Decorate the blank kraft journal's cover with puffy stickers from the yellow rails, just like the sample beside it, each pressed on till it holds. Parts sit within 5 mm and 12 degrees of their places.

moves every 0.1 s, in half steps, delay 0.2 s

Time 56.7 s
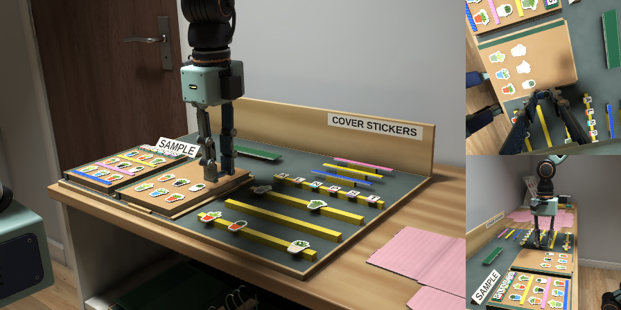C520 R487586468500600500567500574032e455453417

R452506568
R462506555
R472504538
R485504520
hold
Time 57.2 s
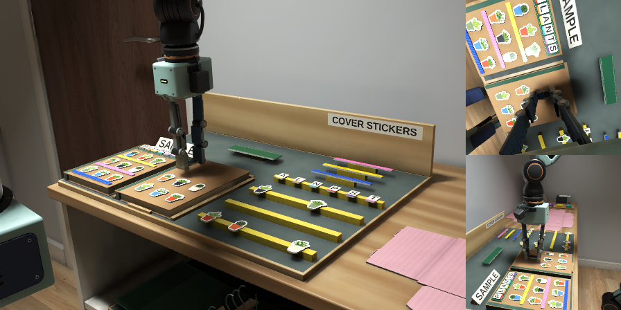C520 R472587489500600500567500574032e450458428

hold
hold
R500506500
R500512500
R500512500
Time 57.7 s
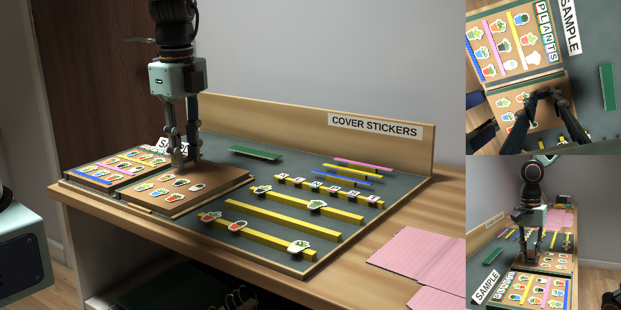C520 R470588492500600500567500574032e449459429

R500508500
R500504500
R500502500500500500507
R500502500
hold
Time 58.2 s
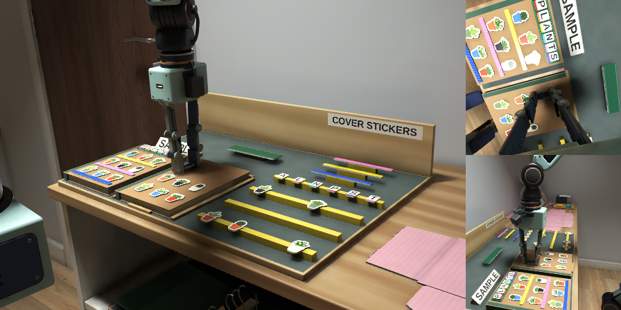C520 R470590492500600500567500574032e450460430

hold
hold
R500494500
R500490500
R500492500
R500496500
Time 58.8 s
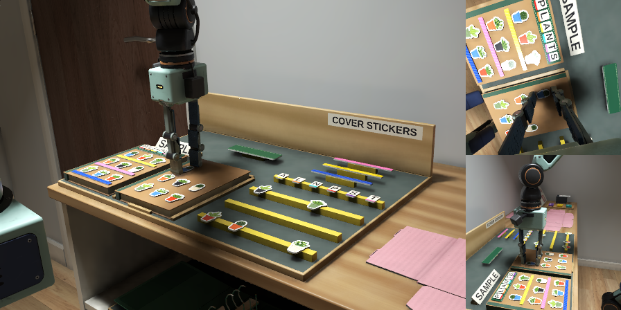C520 R470590492500600500567500574039e450460430

hold
R500500500500500500475
hold
hold
hold
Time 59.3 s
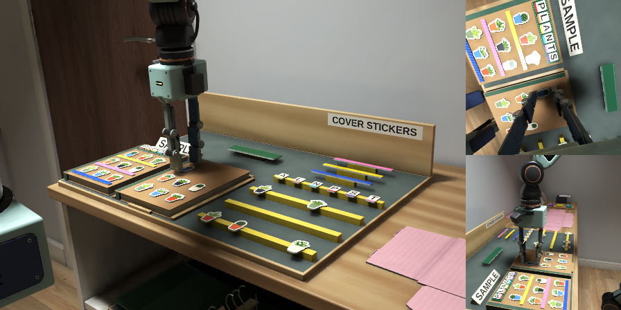C520 R470589492500600500567500574038e449460429

hold
hold
R500502500
R500506500
R500510500
R500512500
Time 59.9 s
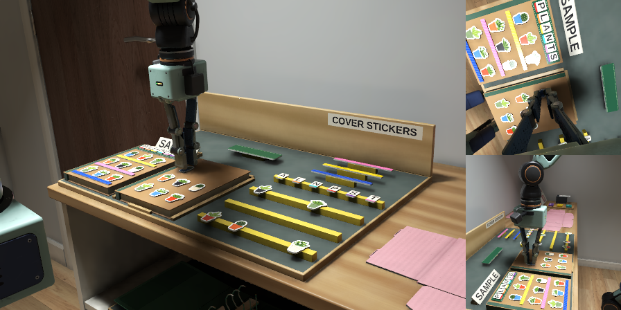C520 R470589492500600500567500574014e449460429

R500510500
hold
hold
R500502500
R500494500
R500488500
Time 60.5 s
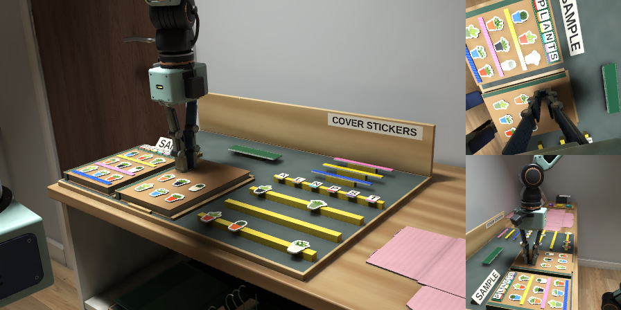C520 R470590492500600500567500574014e450461430

R501484496500500500510
R505486479
R511490455500500500517
R518492432
R522492416500500500513
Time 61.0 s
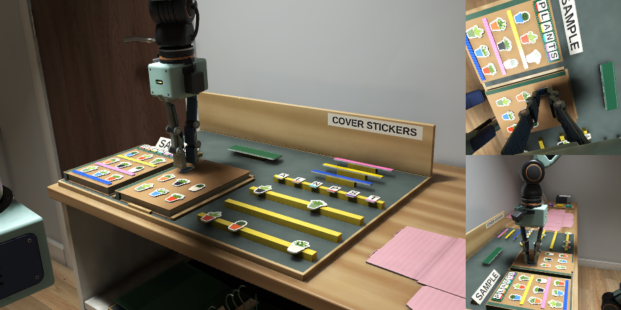C520 R471588490500600500567500574024e449458428

R526494407
R527496399498500500510
R527500397
R527504399
R524506404
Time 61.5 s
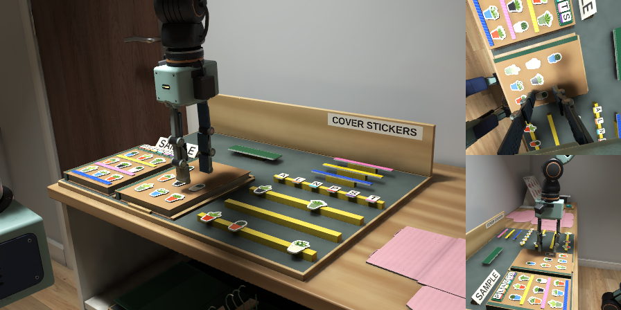C520 R477586467500600500567500574049e450450415

R523508412
R518508430
R513508451
R508504475
R501502490
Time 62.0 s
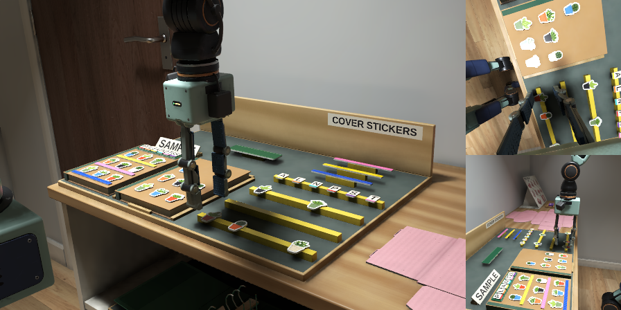C520 R483587445500600500567500574049e452445403

R500500500500500500500
hold
hold
R500512502
R500522502
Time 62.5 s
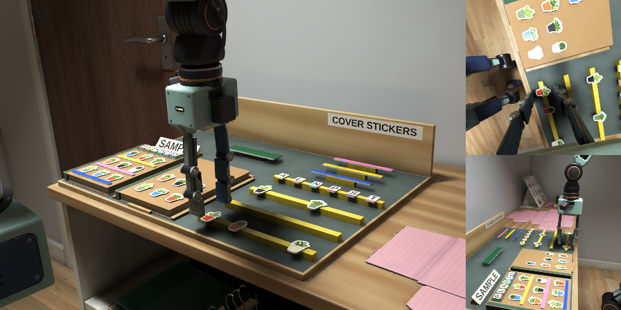C520 R484588440500600500567500574049e453445401

R500524502
R500518500
R500510500
R500506500
hold
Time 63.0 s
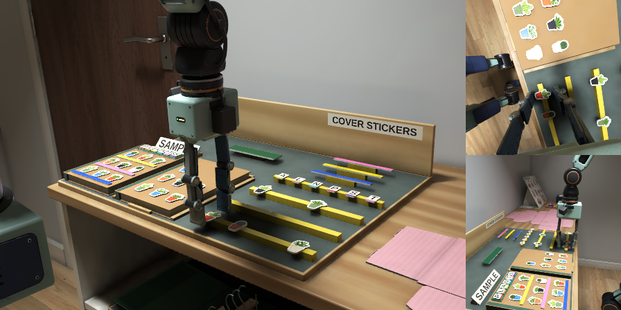C520 R484592440500600500567500574049e455447404

hold
R500500500500500500486
hold
hold
hold
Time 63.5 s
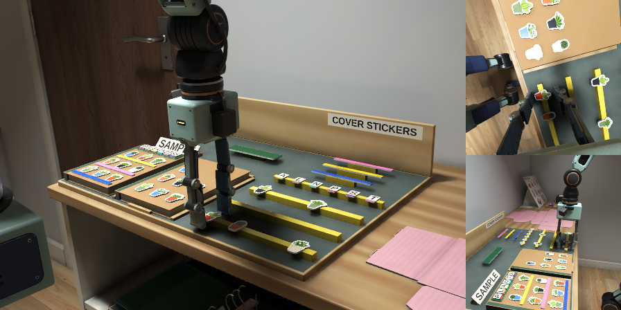C520 R484593440500600500567500574047e456448404

R500498500
R500484500
R500472502
R497474518
R494484538
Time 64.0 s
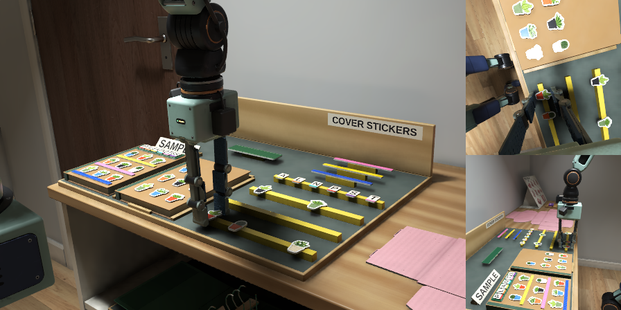C520 R484592440500600500567500574036e455447403

R492490557
R491490574
R492490584
R491494588
R489498587e497522550
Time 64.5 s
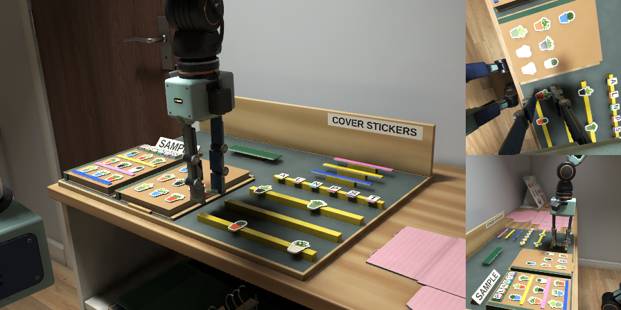C520 R482587452500600500567500574036e453447407

R489500587
R490502581
R491504574
R493506560
R496508544
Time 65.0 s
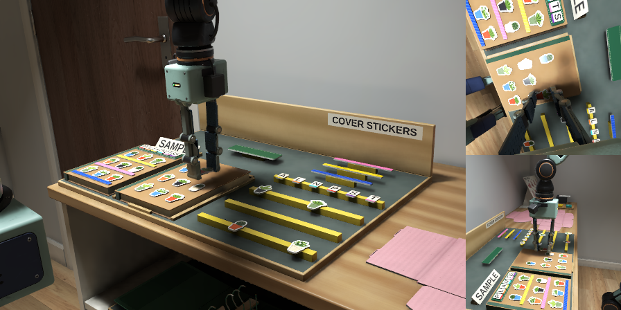C520 R480586475500600499567500574036e452454420

R498504524
hold
R500500500
hold
hold
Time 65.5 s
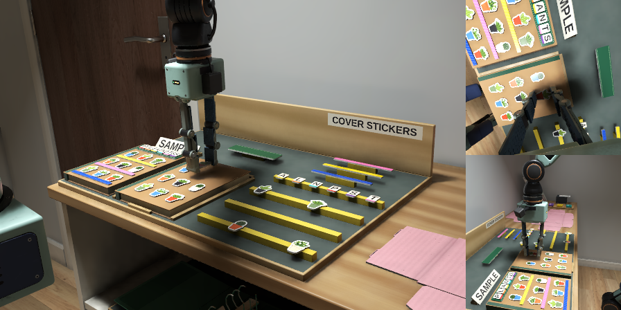C520 R479587485500600500567500574036e453458425

R500506498
R500512498
R500512498
R500508500
R500506500
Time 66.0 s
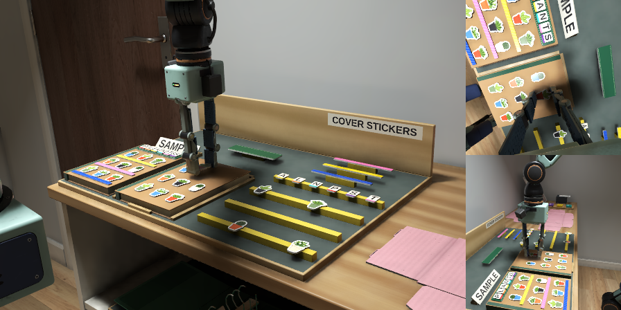C520 R479589485500600500567500574036e453459426

R500504500500500500507
hold
hold
hold
hold
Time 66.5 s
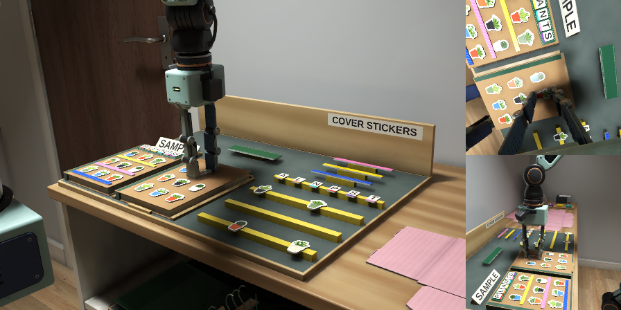C520 R479590485500600500567500574043e453459426

R500494500
R500490500
R500492500
hold
hold
R500498500500500500471
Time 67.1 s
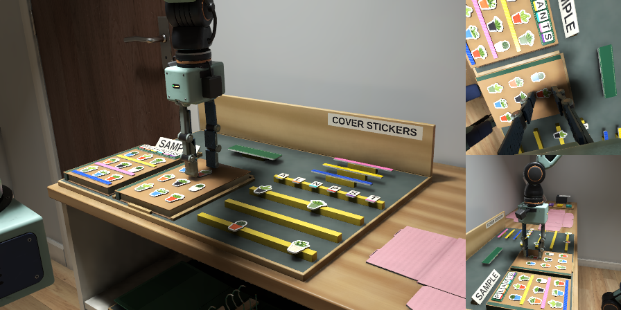C520 R479589485500600500567500574043e453458426

hold
R500500500
hold
hold
hold
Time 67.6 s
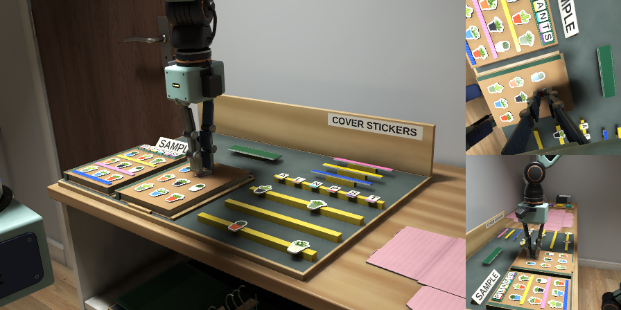C520 R479589485500600500567500574014e453458426

R500502500
R500508500
R500512500
R500512500
R500508500
hold
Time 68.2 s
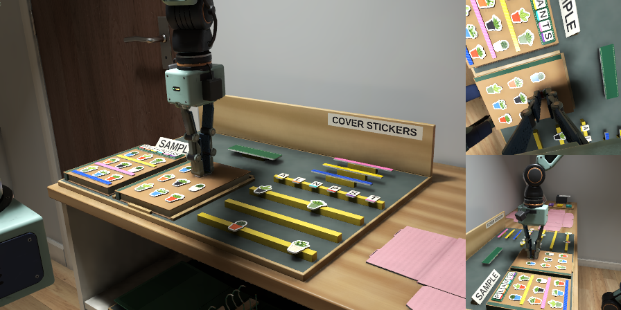C520 R479590485500600500567500574014e453459426

hold
R500502500
R500496500
R500488500
R502484498500500500507
R516486488
R534490473500500500515
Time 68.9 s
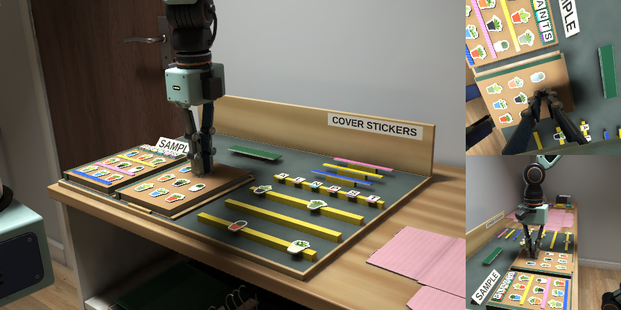C520 R479589485500600500567500574014e453459426

R553492457
R564494447500500500507
R571494442
R576496438500500500509
R578498437
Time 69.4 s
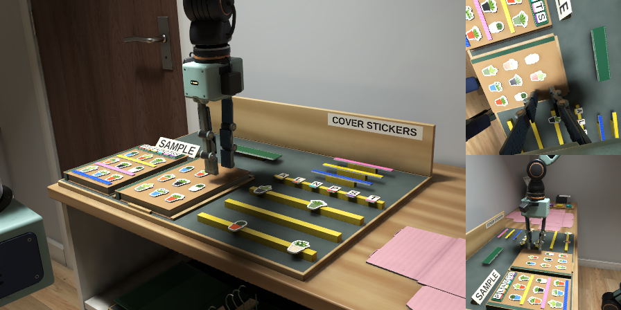C520 R489586476500600500567500574035e457457420

R578500437500500500503
R578502437
R576504438
R573506440
R564508447
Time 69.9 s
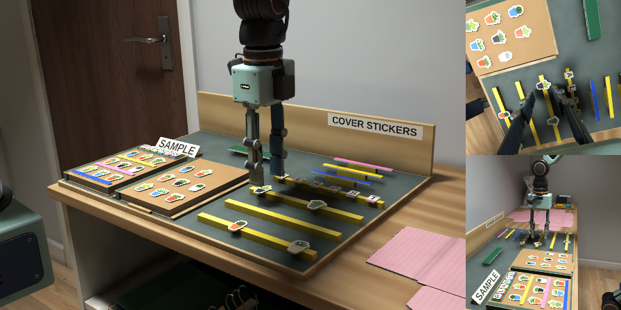C520 R510586459500600500567500574045e466457410

R553508457
R539508467
R521506483
R507502495
hold
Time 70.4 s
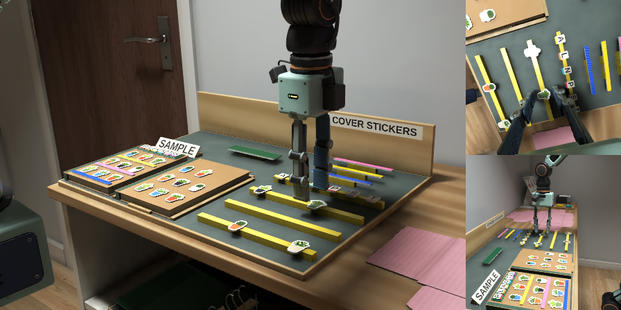C520 R526588446500600500567500574045e474461403

hold
R500512500
R498522498
R498524498
R500518498
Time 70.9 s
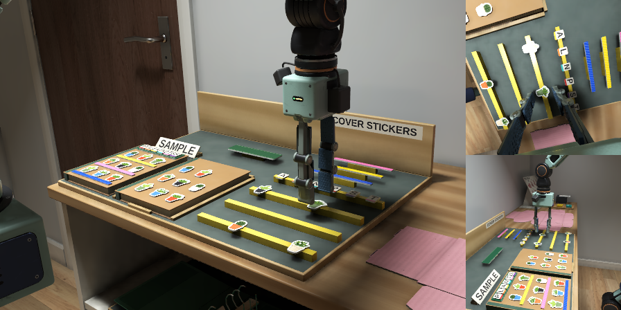C520 R527588446500600500567500574045e475461403

R500510500
R500504500
R500502500
hold
R502500500500500500486
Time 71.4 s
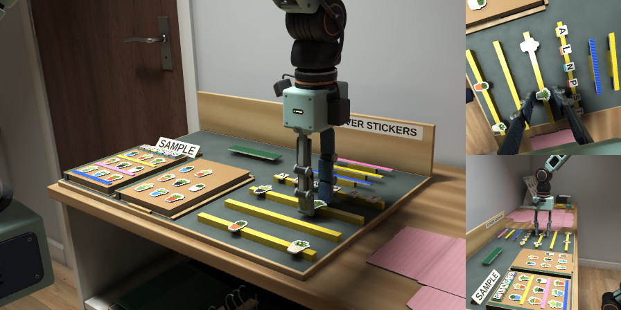C520 R527593445500600500567500574045e476463404

hold
hold
hold
R500498502
R500484502
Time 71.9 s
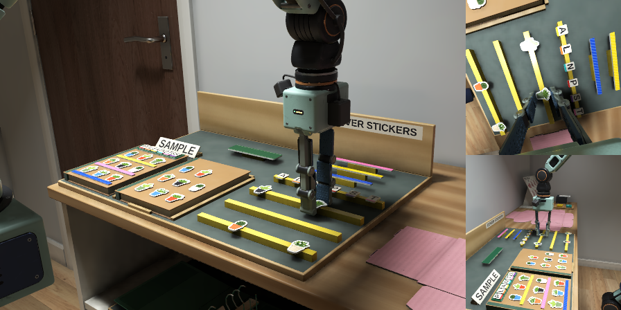C520 R527593445500600500567500574034e477463404

R495472503500500500497
R482474512
R466484525
R447488543
R434490553e463484531
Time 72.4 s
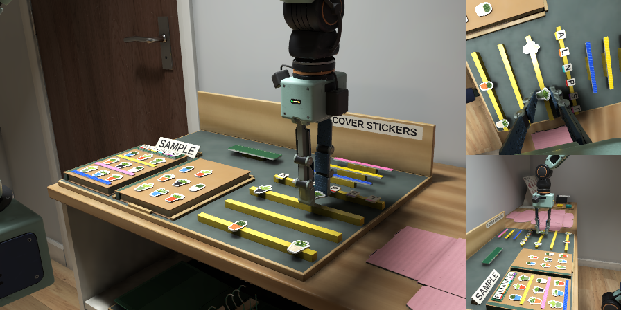C520 R525589446500600500567500574033e474461404

R425492560e458486536
R422494563
R422496561
R422498563
R427502558
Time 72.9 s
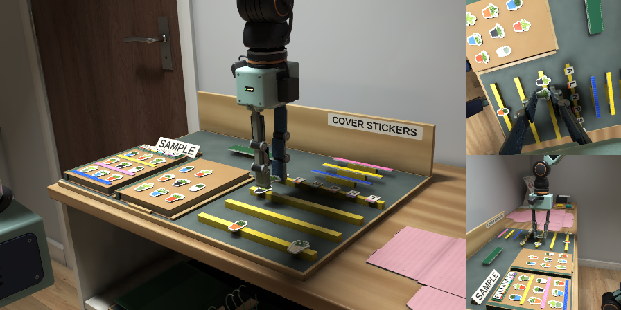C520 R508586460500600500567500574033e465457411

R434506553
R445508542
R461508533
R479504517
hold
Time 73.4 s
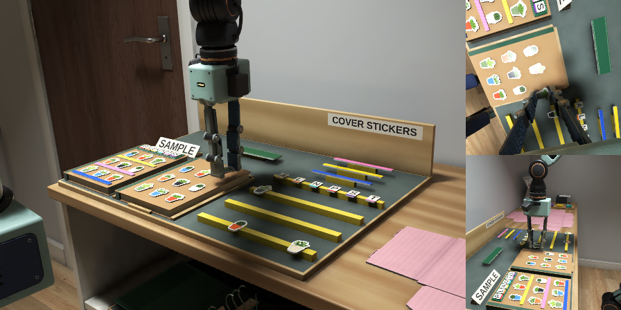C520 R489587475500600500567500574033e457457420

hold
hold
R500506500
R500512500
R500512498
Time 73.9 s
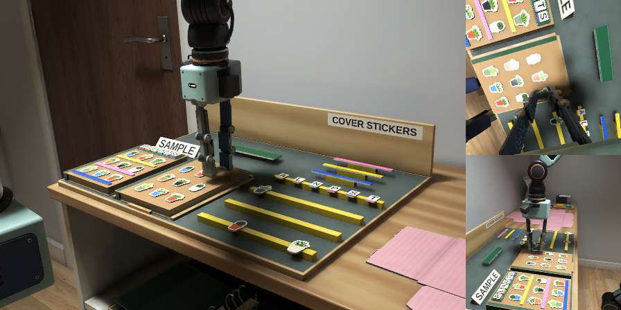C520 R486588477500600500567500574033e456457421

R500508498
R502506500
R502504500500500500506
R500502500
hold
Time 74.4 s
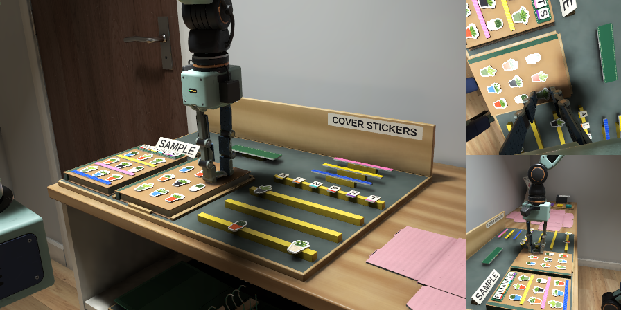C520 R486590477500600500567500574033e457458422

hold
hold
R500494500
R500490500
R500492500
hold
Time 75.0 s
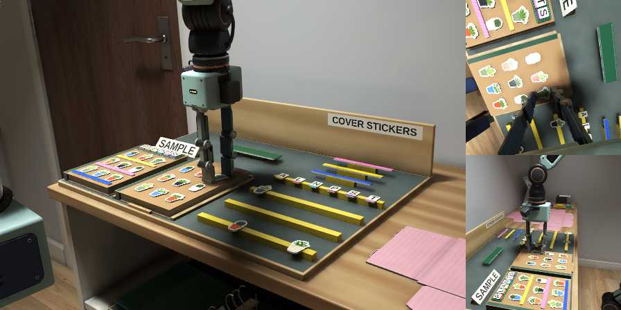C520 R486590477500600500567500574040e457458422

R500498502
R500498500500500500475
R500500500
hold
hold
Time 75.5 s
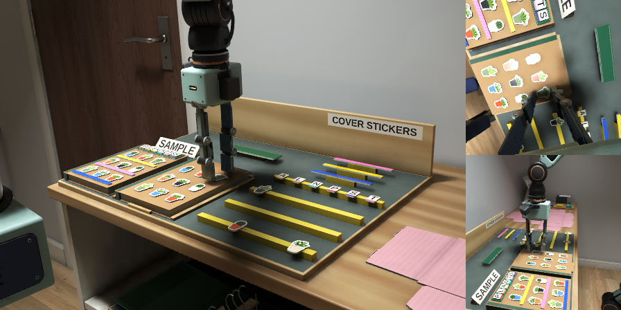C520 R486589477500600500567500574037e456457421

hold
hold
R500502500
R500506500
R500510500
R500512500
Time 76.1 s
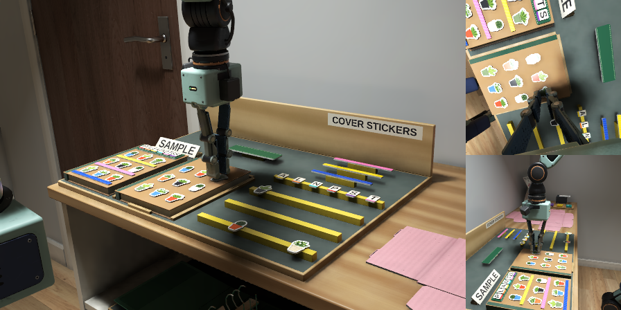C520 R486589477500600500567500574015e456458421

R500510500
hold
hold
R500502500
R500496500
R500490500
